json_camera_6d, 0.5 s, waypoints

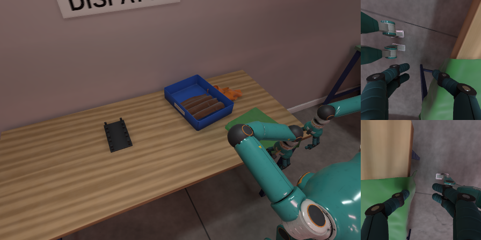R 674 120 1208, -3 66 75, 56 63 -54, 46, tips 0 -32 146, 12 31 146, -12 31 147. L 477 213 1119, -4 67 75, -57 -63 53, 46, tips 0 32 146, 12 -31 147, -12 -31 146. Base. Camera 977, 1 -69 -72
{"right": {"position": [0.674, 0.120, 1.208], "rotation": [0.827, -0.402, 0.394, 0.561, 0.631, -0.536], "gripper": 0.046, "thumb": [0.000, -0.032, 0.146], "index": [0.012, 0.031, 0.146], "middle": [-0.012, 0.031, 0.147]}, "left": {"position": [0.477, 0.213, 1.119], "rotation": [-0.823, 0.403, -0.401, -0.567, -0.629, 0.532], "gripper": 0.046, "thumb": [0.000, 0.032, 0.146], "index": [0.012, -0.031, 0.147], "middle": [-0.012, -0.031, 0.146]}, "base": [0.000, 0.000, 0.000]}

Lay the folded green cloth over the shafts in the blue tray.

{"right": {"position": [0.652, 0.045, 1.148], "rotation": [0.827, -0.401, 0.394, 0.554, 0.704, -0.445], "gripper": 0.046, "thumb": [0.000, -0.032, 0.146], "index": [0.012, 0.031, 0.147], "middle": [-0.012, 0.031, 0.147]}, "left": {"position": [0.475, 0.127, 1.064], "rotation": [-0.823, 0.401, -0.403, -0.558, -0.705, 0.438], "gripper": 0.046, "thumb": [0.000, 0.032, 0.145], "index": [0.012, -0.031, 0.146], "middle": [-0.012, -0.031, 0.146]}, "base": [0.000, 0.000, 0.000]}
